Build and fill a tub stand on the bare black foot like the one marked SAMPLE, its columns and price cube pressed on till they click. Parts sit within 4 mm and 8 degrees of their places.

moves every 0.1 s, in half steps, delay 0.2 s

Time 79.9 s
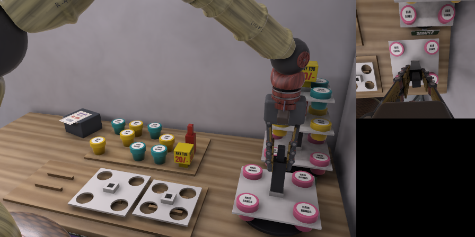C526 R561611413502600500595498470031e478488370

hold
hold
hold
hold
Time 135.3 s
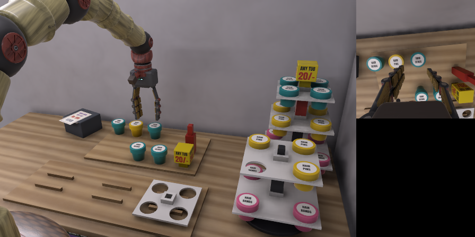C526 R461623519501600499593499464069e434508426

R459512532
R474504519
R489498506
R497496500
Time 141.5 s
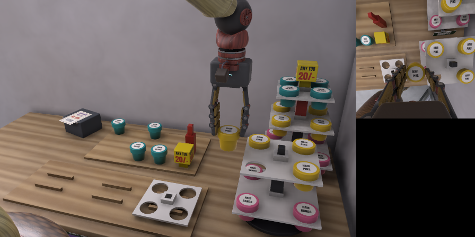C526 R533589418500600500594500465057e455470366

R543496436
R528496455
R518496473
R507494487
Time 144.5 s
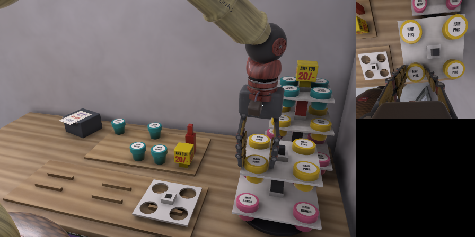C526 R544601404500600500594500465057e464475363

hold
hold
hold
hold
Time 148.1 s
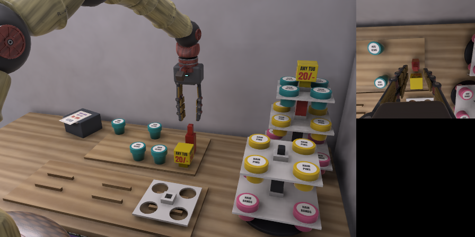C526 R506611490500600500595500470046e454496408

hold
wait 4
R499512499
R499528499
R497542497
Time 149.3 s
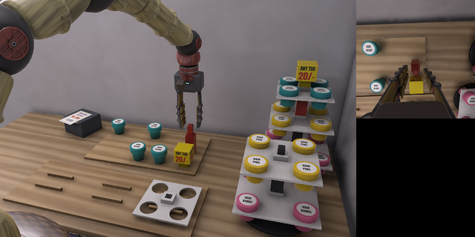C526 R506620489500600500595500470046e456501410

R499540499
R500532497
R500520497500502500474
R500508497
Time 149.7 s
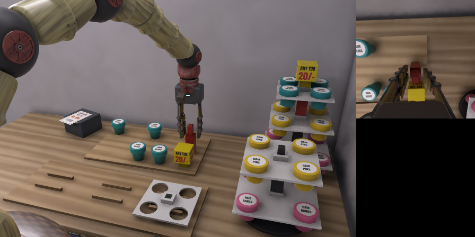C526 R506630490500600500595500470046e457505412

R500504497
hold
hold
hold
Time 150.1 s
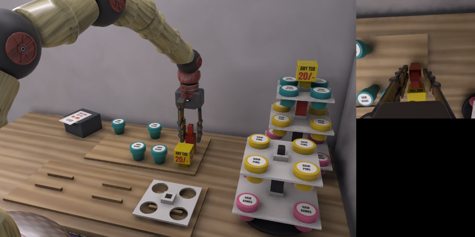C526 R506633489500600500595500469039e458507413

hold
hold
hold
hold
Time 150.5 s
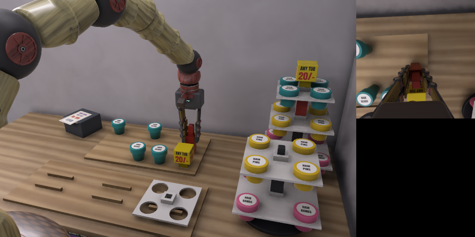C526 R506633489500600500595500469031e458507413

hold
R499478499
R500454497
R501420493
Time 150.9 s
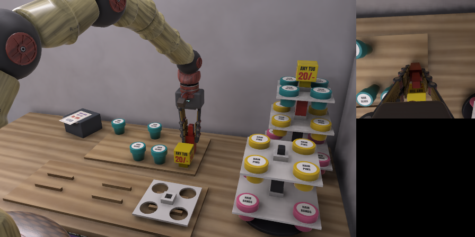C526 R506632489500600500595500469031e458506413

R504398487
R512386478
R520386470499500499500
R530394457
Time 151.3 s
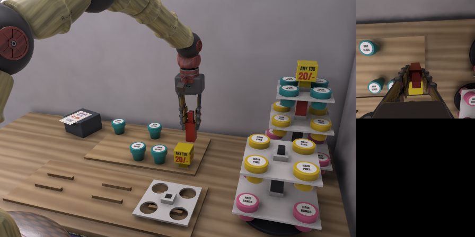C526 R507613488500600500595500469031e455496407

R537402444499500499500
R546412431
R553422423499500499500
R558438415
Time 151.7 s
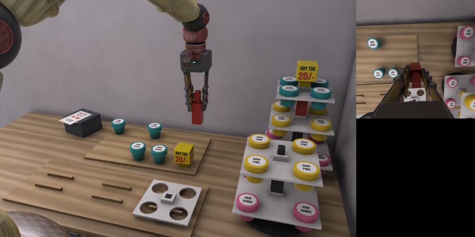C526 R514593477502600500595499469031e454485397

R561450412
R564462406499500499500
R565470405
R565478405
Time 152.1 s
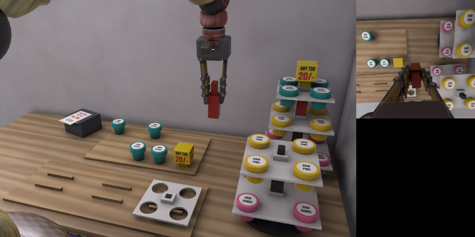C526 R527582459502600500595498469031e457478386

R565484405
R566490403
R566494403
R565496405
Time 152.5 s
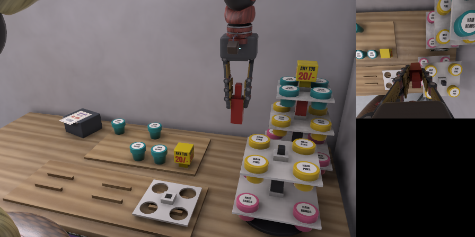C526 R542579440502600500595498469031e462476376

R562496408
R554496416499498499500
R545496429
R531496450
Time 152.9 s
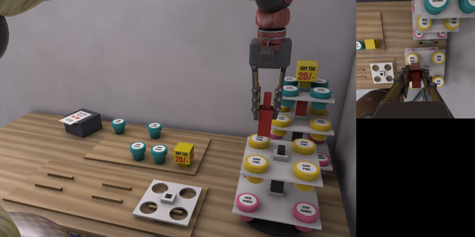C526 R556579421502600500595498470031e467477369

R519496468
R508496486
hold
R496496499499500499500
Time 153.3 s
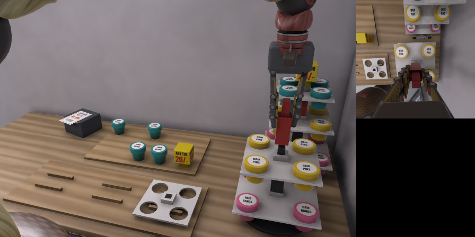C526 R561579413502600500595498470031e470477366

R496496499
hold
hold
hold
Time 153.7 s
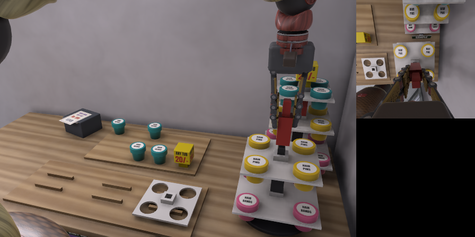C526 R561580413502600499595497470031e470477366

hold
R494494500
hold
hold
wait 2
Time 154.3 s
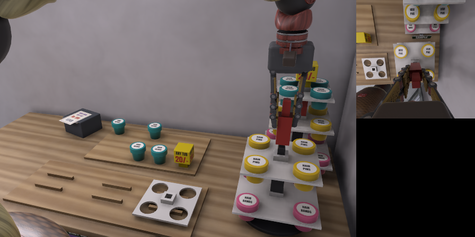C526 R561579413502600499595497470031e470477366

R497496500
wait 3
R496498499
R497502497
R499506499
R499508499
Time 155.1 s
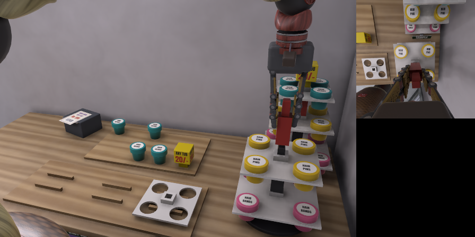C526 R561580413503600499595497470031e470477366

R497508500
R496506499
R496506499
R496506499
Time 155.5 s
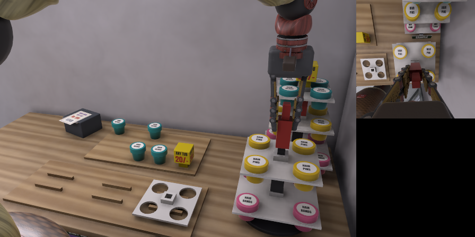C526 R561582413502600499595497470031e470478367

R496506499
R497506500
R499506499
R499508499
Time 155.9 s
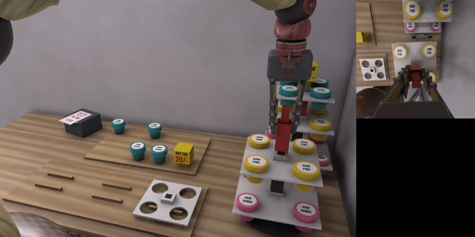C526 R561584413503600499595497470031e471479367

R497506497
R496506499
R496504499
R496502499
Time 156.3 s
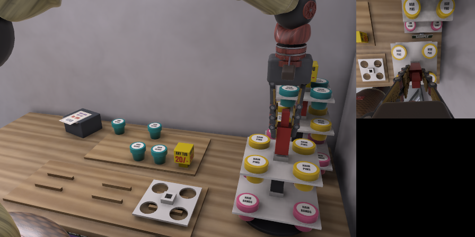C526 R561587413502600499595497470031e471479367

R497500500
hold
hold
R496506499
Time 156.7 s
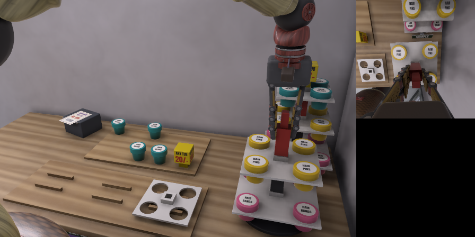C526 R561587413503600499595497470031e472480368

R494514497499500501500
R494520497
R494526497
R493534496
R493540496499502504500
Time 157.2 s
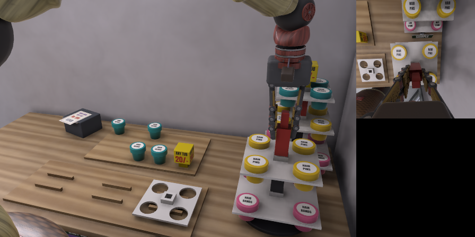C526 R561587413503600499595497470031e472480368

R490546496
R489550495
R489552495
hold
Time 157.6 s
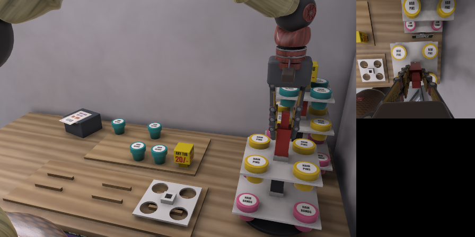C526 R561588413502600499595498470031e473481368

hold
R491542495
R491532495
R493520496499500501500
R493510496
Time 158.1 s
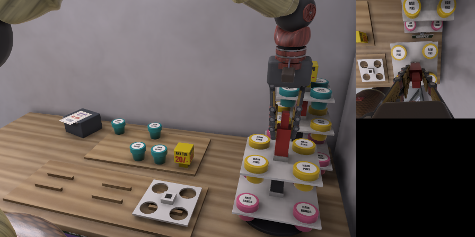C526 R561588413502600499595498470031e473481368

R493500496500500500500
R494490497
R494488497
hold
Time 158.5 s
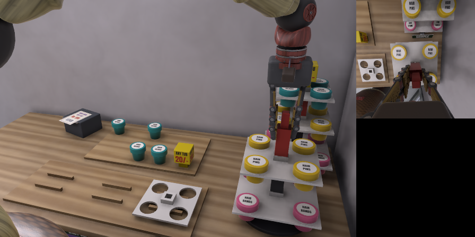C526 R561588413502600499595498470031e472480368

hold
R494490497500502500515
hold
hold
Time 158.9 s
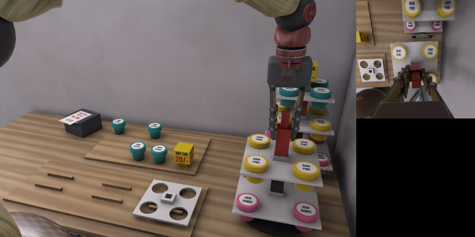C526 R561588413502600500595498470031e471479367

hold
hold
R500500500500500500500
hold
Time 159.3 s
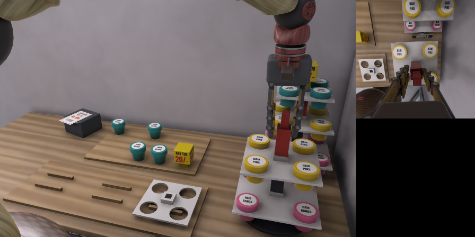C526 R561586413502600500595498470046e471479367

hold
hold
hold
hold
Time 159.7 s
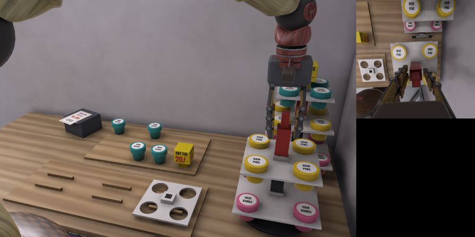C526 R561587413502600500595498470046e472479367

R496480499
R496460499
R497440500
R496430499
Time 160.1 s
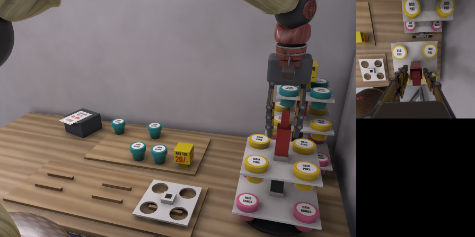C526 R561584413502600500595498470046e471478367

R496426499
R496426499
R487434499
R473446499499500501506
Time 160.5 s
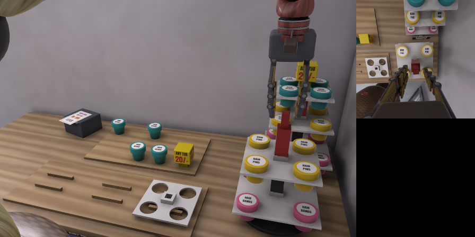C526 R561569413502600500595498470046e468475365

R448476503
R429510505501500501500
R417540507501500501500
R414558507
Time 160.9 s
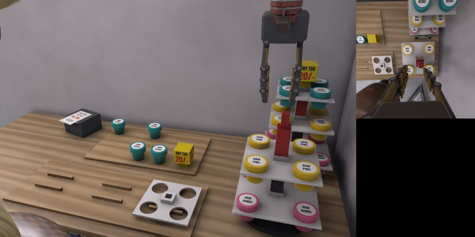C526 R552564414502600500595498470049e460470363

R414570507500500503500
R418574505
R419574504
R419574504
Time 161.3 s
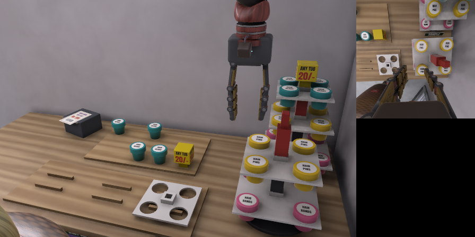C526 R535579415501600500595499470052e452467363

R421576505
R422578507501500501500
R425580506
R425580506
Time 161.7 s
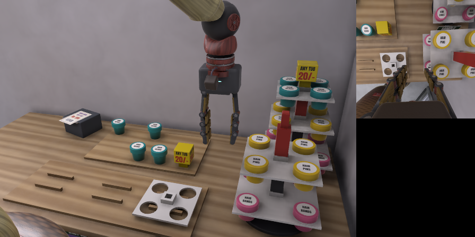C526 R519595416501600500595499469052e447467364

R425578506
R425578506
R425578504
R428578504
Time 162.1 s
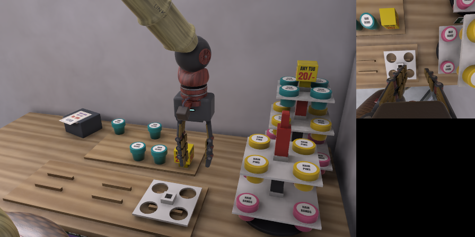C526 R503613418500600500595499469052e446470367

R436568503
R448556503
R463538501
R477522501
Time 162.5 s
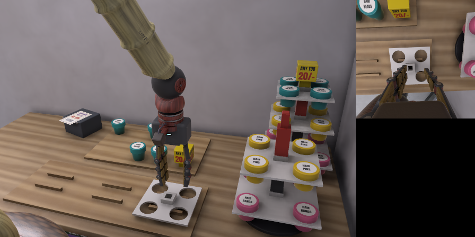C526 R490628419501600500595499469052e445474373

R490508499
hold
hold
hold
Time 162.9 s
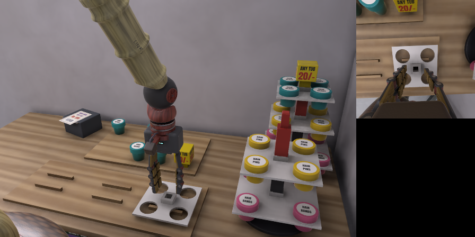C526 R487631419500600500595500469052e445475374

R499498499
hold
hold
R500498497
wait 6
R500508500
R500518500
R499526499
R500524500
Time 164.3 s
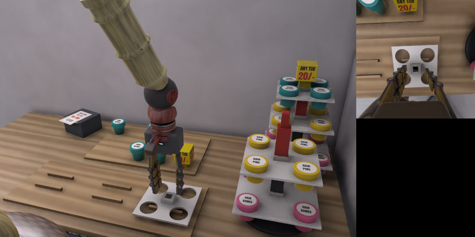C526 R487633419500600500595500469052e447477375

R499520499
R500512497500500500476
R500506497
hold
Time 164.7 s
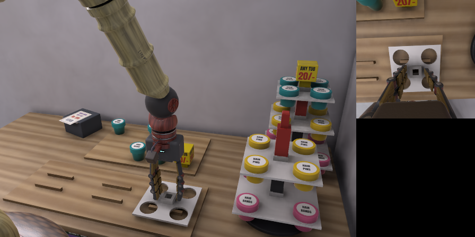C526 R487638419500600500595500469052e449480378

hold
hold
R499498499
hold
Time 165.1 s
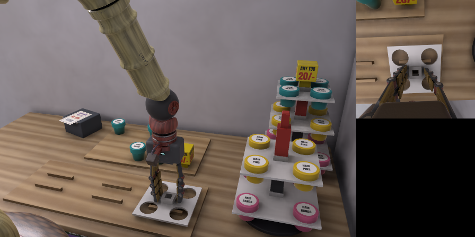C526 R487639419500600500595500469048e449480378

hold
hold
hold
R499498499500500500490
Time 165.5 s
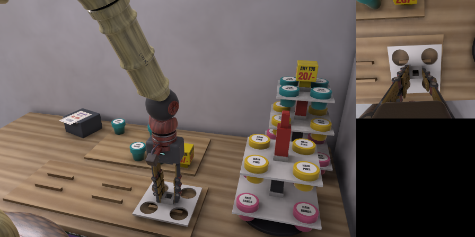C526 R487639419500600500595500469036e449480378

hold
hold
hold
hold
hold
